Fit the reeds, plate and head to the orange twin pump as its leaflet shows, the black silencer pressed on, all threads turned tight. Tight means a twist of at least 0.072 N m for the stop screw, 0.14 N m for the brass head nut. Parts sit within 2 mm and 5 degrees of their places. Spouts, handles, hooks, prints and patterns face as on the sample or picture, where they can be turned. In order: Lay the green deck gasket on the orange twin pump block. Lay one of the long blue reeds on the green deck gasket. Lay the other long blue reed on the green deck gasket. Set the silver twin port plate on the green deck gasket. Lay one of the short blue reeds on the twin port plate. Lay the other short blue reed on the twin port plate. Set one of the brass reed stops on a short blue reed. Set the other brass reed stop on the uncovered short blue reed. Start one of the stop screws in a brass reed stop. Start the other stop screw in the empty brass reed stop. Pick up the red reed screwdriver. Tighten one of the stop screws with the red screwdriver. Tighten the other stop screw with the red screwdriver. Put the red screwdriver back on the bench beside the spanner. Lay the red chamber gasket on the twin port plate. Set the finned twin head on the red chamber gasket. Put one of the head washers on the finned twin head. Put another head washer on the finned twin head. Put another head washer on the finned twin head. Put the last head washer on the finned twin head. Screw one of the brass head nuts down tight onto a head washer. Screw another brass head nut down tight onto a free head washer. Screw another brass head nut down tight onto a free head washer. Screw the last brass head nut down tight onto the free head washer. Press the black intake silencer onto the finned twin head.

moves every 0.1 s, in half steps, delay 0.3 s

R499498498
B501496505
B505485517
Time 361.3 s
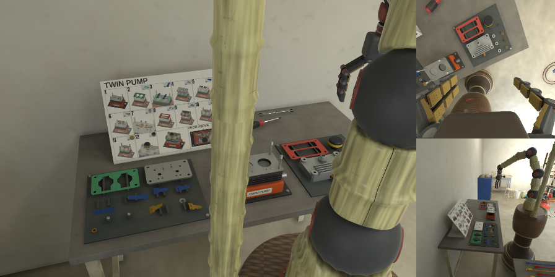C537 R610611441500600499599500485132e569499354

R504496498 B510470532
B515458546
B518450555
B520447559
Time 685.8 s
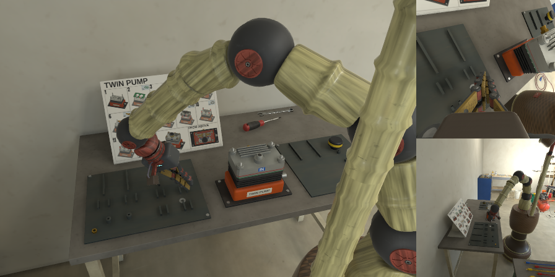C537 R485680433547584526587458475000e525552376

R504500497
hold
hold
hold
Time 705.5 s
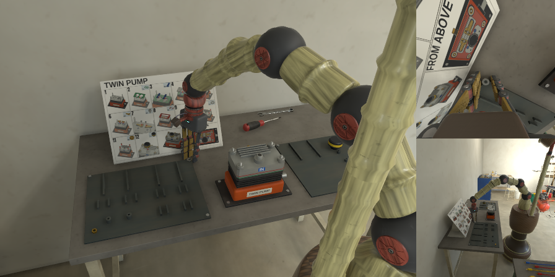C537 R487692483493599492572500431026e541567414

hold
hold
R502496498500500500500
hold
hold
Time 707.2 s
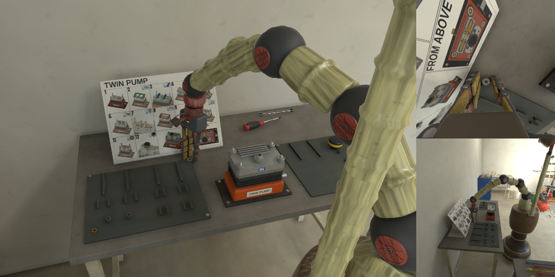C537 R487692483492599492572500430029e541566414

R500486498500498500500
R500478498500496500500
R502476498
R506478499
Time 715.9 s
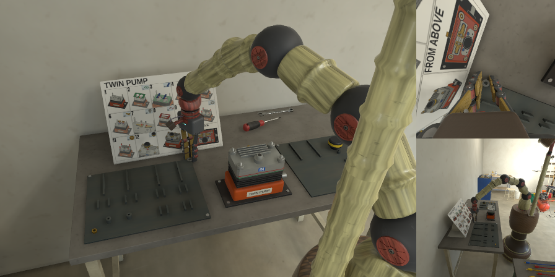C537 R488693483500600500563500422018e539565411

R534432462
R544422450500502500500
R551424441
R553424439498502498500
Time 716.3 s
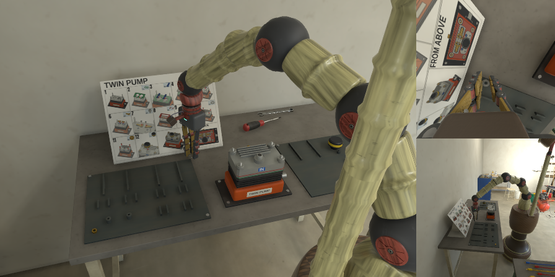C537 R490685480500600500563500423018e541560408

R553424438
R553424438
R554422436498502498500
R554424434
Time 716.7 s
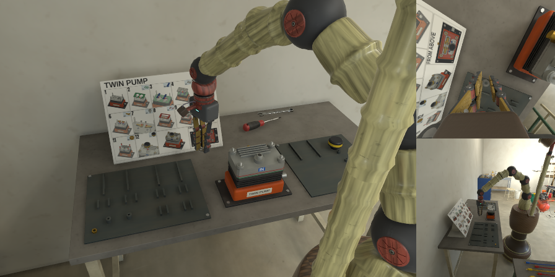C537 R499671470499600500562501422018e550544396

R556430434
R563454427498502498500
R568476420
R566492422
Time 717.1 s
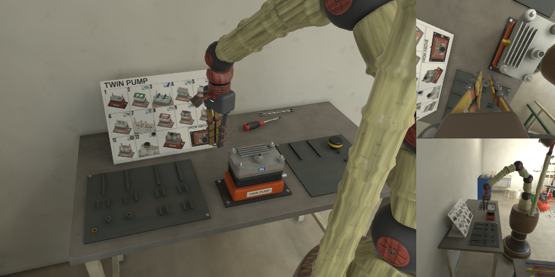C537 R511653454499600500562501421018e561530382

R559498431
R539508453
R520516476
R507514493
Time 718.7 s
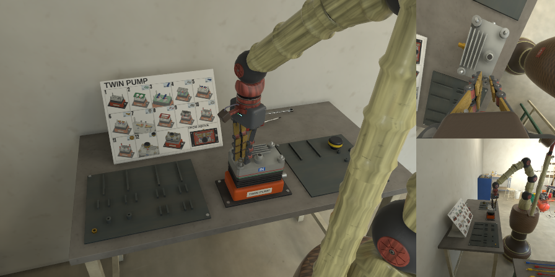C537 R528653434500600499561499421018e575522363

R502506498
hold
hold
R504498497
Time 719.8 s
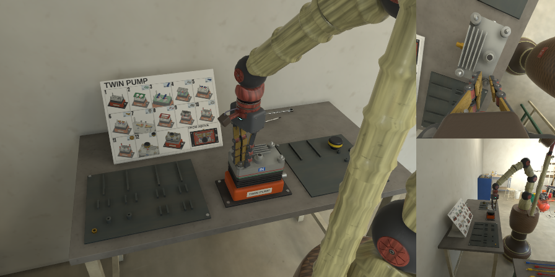C537 R528656434500600499561499420018e574522364

hold
hold
hold
hold
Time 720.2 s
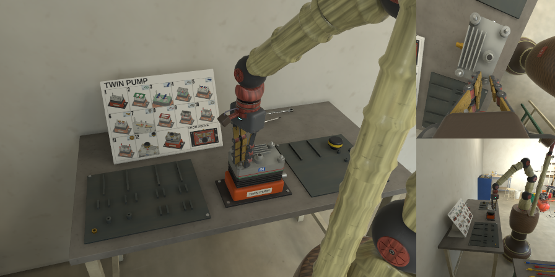C537 R528656433500600499560499420023e574522364

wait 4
R502484498
R497472496500498500500
R474466490500492502500
R446470483500486502490
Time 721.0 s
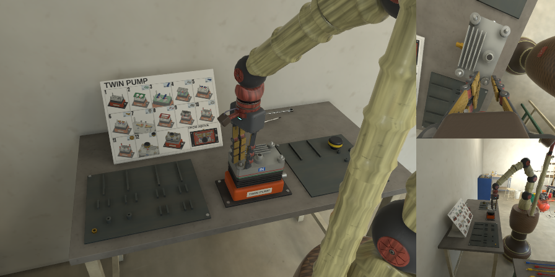C537 R528656433500600499560499420029e574522364

R423492476500482500500
R410516472500480500500
R406530469500478500500
R406528469500478502500
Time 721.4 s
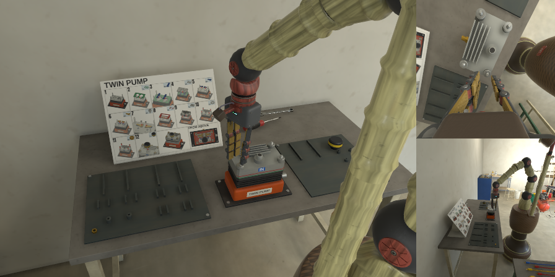C537 R522650432499600499564500424029e574521362

R408526469500478502500
R408526469501478504500
R406528469499478504500
R406528469498478502500
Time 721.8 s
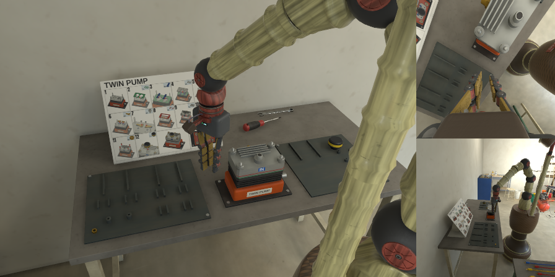C537 R502656426501600499576499435020e562525366

R406528469500478502500
R406528469500478502500
R406526469500478502500
R406526469501478504500
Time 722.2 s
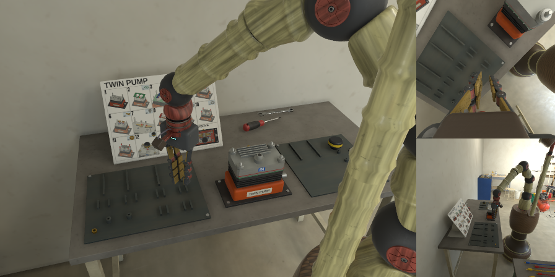C537 R481662420501600499585499448019e549531369

R406526469501478504500
R406528469498478502500
R406528469498478502500
R406528471500478502500
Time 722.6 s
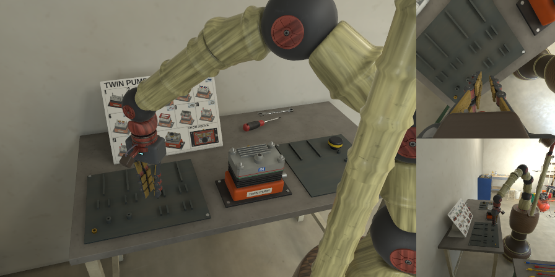C537 R460669413501600500593499463019e535539370

R408526471501478504500
R408526471501478504500
R423530474500480502500
R442534479500484502500
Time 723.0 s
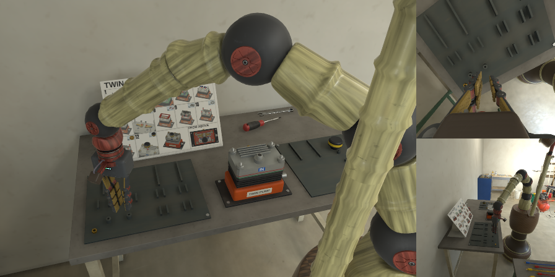C537 R439675407501600499598498479019e520550370

R470532489
R489524496
R500510500
hold
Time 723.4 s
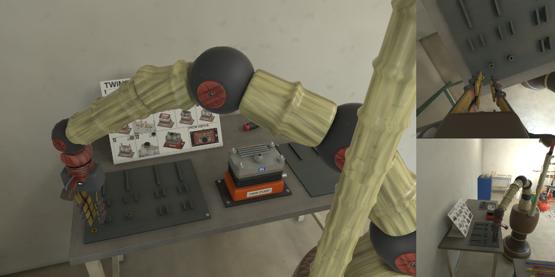C537 R423682402501600500600499492019e508562369

hold
hold
R502504500
R502510502500498500500
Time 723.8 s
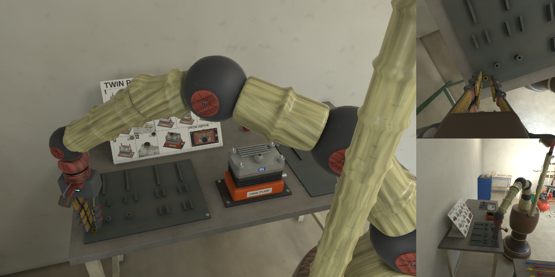C537 R420686401500600500600500494019e506564369

R502514502
R502514502
R502512500
R502508500
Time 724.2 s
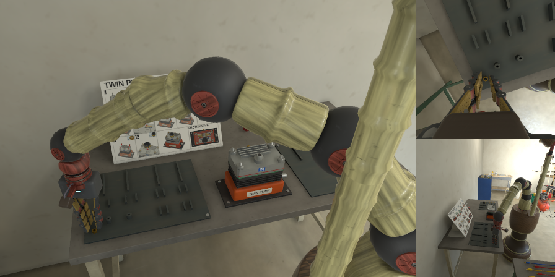C537 R420688401500600500600500494019e506565369

R502502498
hold
R504498497500500502490
hold
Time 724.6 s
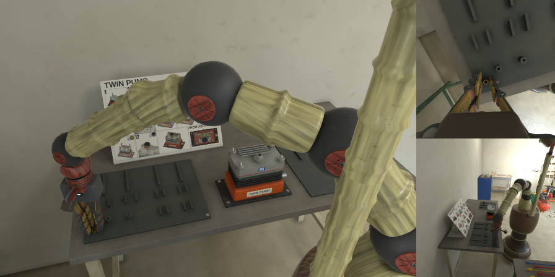C537 R420691402500600500600500495019e505567370

R504498497500500500500
hold
hold
hold
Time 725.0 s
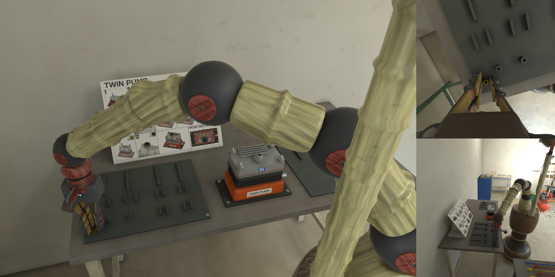C537 R420692402500600500600500495019e505567370

R502496500
R502496500500500500496
hold
R502496498500500500504
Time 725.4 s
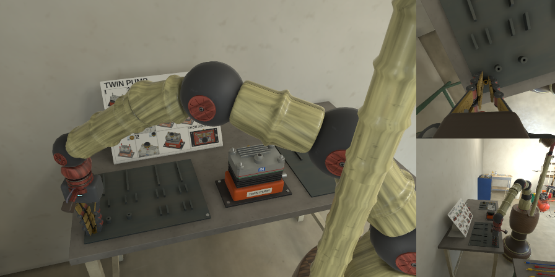C537 R420692402500600500600500495013e505567370

hold
hold
R504484499
R506470501500498500500
R519450507500484502500
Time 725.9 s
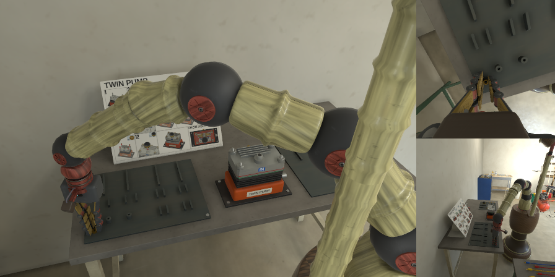C537 R420692402500600499600500495012e505568370

R539440514500468500500
R561444524500446500500
R576458532502430498500
R583466537502422498500
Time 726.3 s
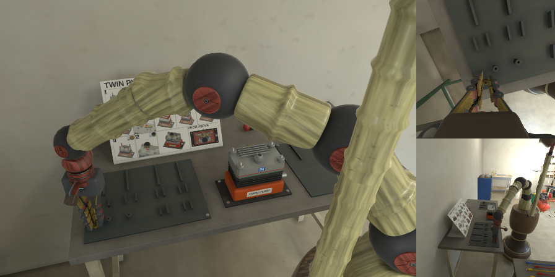C537 R422685403499600500600501503012e507564369

R583466537500420498500
R585468536500420498500
R586468538502420500500
R586466538502420500500
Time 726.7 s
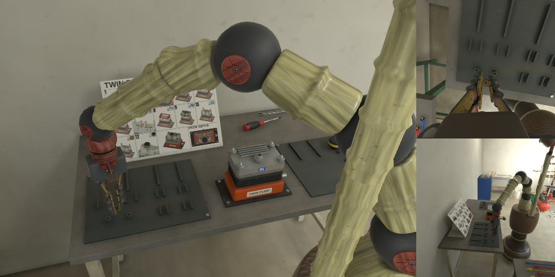C537 R438676410500600500585500553012e518552371

R585466536502420498500
R585466536502420498500
R585468536502420498500
R585466536500420498500
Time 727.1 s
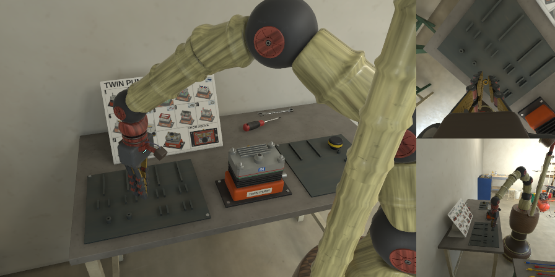C537 R457670418499600500540501591012e531542373

R585466536502420498500
R586466538502418498500
R586466538502418498500
R586466538502420498500
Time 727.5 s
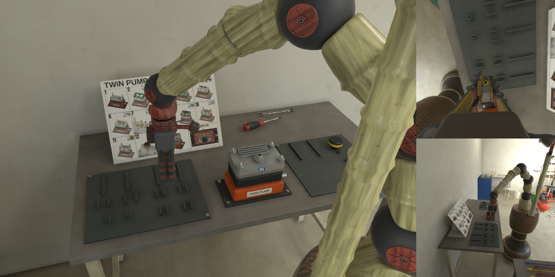C537 R475663427499600499482500598012e543535373

R586466538502420498500
R585466536502420498500
R585466536500420498500
R586466538500420498500
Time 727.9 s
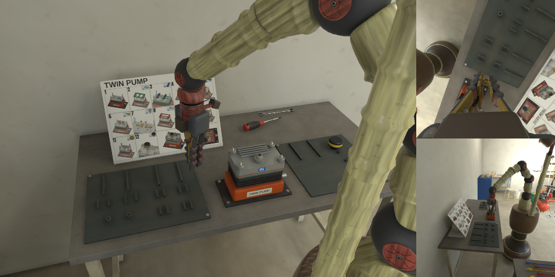C537 R493657435499600500429500570012e555530373

R584468539502420500500
R576480532502426500500
R563490526502438498500
R539508516502464498500
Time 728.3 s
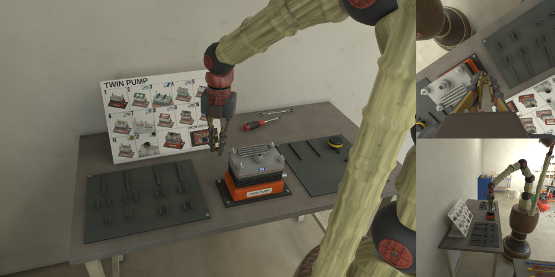C537 R511650443499600499402499518012e564526372

R515518506
R504514499500498498500
hold
hold
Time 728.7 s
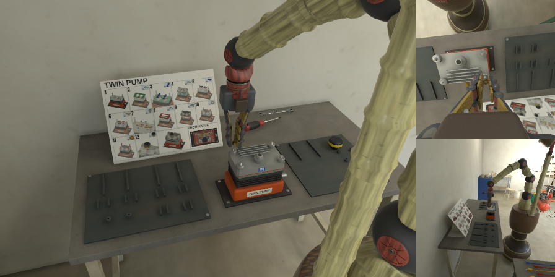C537 R522649448499600500402499482012e570524372

hold
hold
R504502497
R504506497
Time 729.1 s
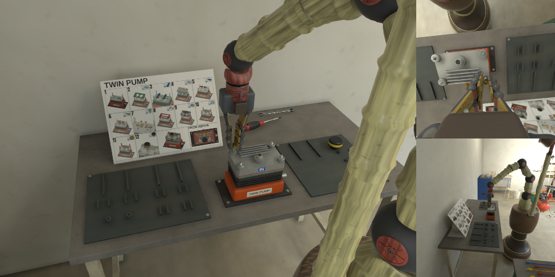C537 R522652448500600500402500481012e569525373

R502506498
R502506498
R502506498
R504506497
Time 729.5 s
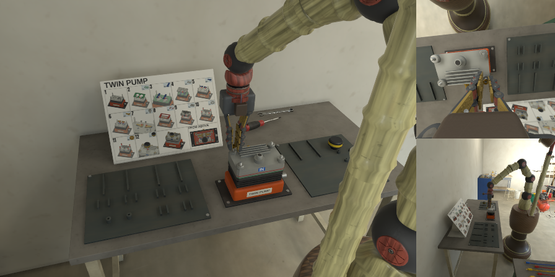C537 R522653448500600500402500481012e569525374

R504502497
R502496498
R504496497
hold
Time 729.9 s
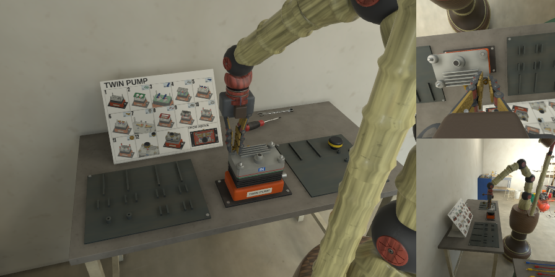C537 R522655448500600500402500481012e568526374

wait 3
R500496500500548500490
R498496500500596502500
R498496500500614502500
R498496502500616500500
R498496502500618500500
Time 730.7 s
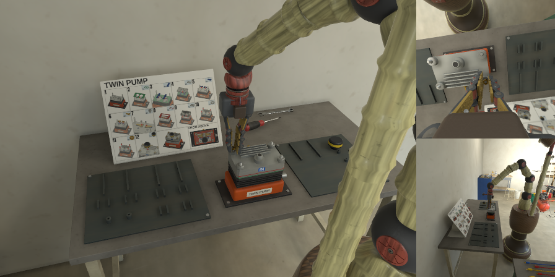C537 R522655448500600500400500494012e568526374

R501496504500618500500
R501496504500616500500
R503496506500616500500
R505496505500616500500
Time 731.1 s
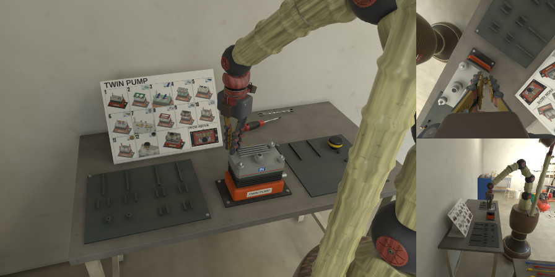C537 R521655448500600500430500572012e568526375

R505496505500618500500
R507496505500618500500
R509496503500616500500
R511496502500616500500
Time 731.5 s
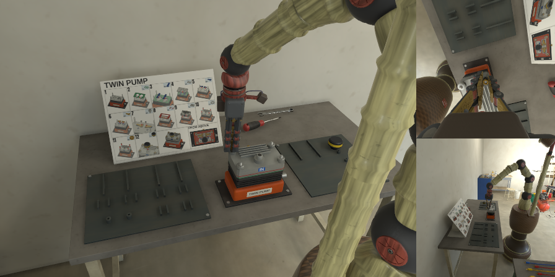C537 R520655450500600500509500600012e567526376

R510496500500616500500
R510496500500616500500
R510496498500618502500
R510496496500618502500
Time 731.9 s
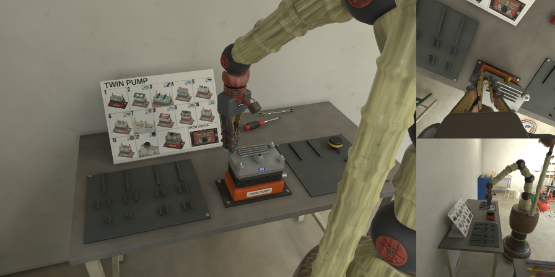C537 R521655451500600500582500558012e567527376

R509496494500616500500
R509496494498616500500
R509496492498616500500
R507496493500616500500
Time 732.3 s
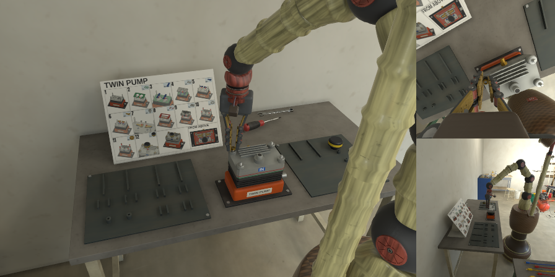C537 R522655451500600500597501475012e568526376

R505496491500616500500
R503496491498616500500
R503496491498616500500
R501496492500616500500
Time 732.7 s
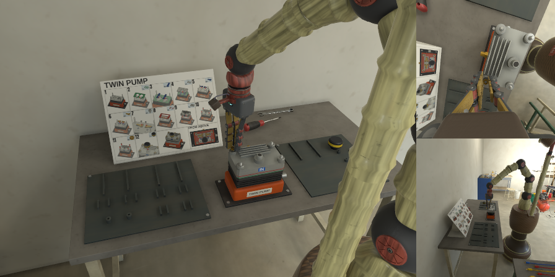C537 R524655450500600500543500410012e569526375

R501496494500606500510
R501496496500564502500
R502496498500514500500
R504496501500454500500
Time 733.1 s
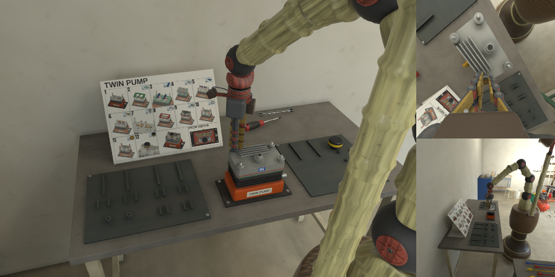C537 R524655449500600500459500409012e569526375

R505496503500406500500
R505496503500386500500
R503496504500384500500
R501496506500384500500
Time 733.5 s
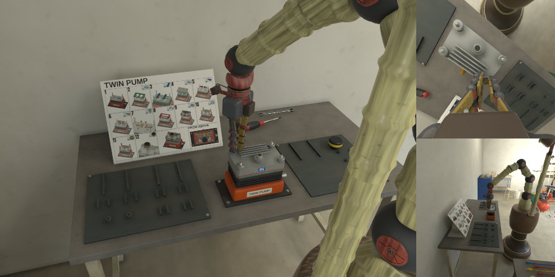C537 R523655449500600500440500420013e569526375

R499496504502384500500
R498498502502384500500
R498498502500382500500
R498496502500382500500
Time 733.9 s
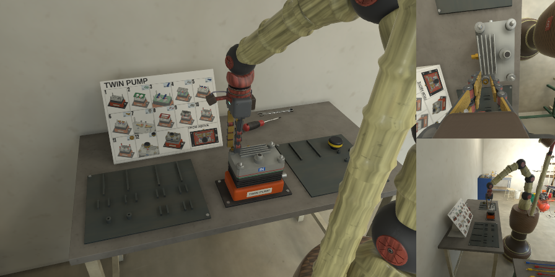C537 R524655450500600500530500405022e569526376

R498496500500384500500
R496498499500384500500
R495498497500384500500
R495496497500384500500
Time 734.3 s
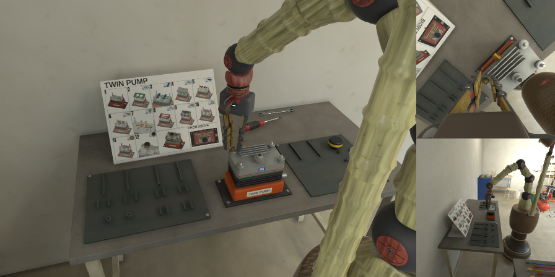C537 R523655451500600500592500462022e568526376

R497494494502384500500
R499496494502384500500
R499496492500384500500
R501498492500384500500
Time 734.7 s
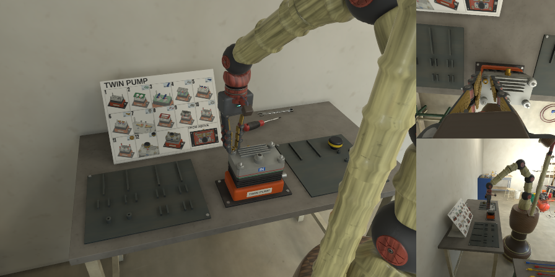C537 R521655451500600500593500536022e567527377

R501498494500382500500
R503496493500382500500
R505496491500384500500
R507496491502384500500
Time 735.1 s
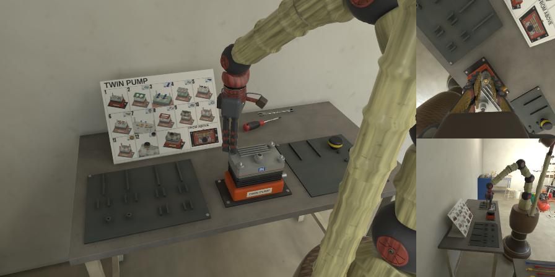C537 R521655450500600500522500598022e567526376

R507496493502384500485
R505496495500386500500
R506496497500396500500
R506496499500434500500
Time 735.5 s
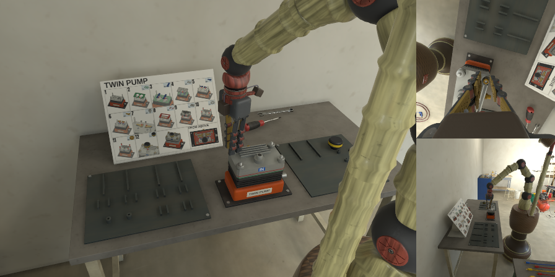C537 R521655449500600500439500579022e568526375

hold
hold
R504496497
hold
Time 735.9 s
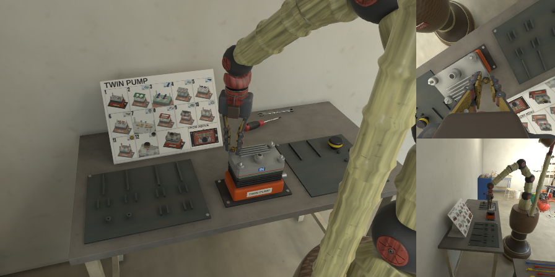C537 R522655448500600500402500521016e568526375

R504496497500500500500
hold
hold
R502496498500548500500
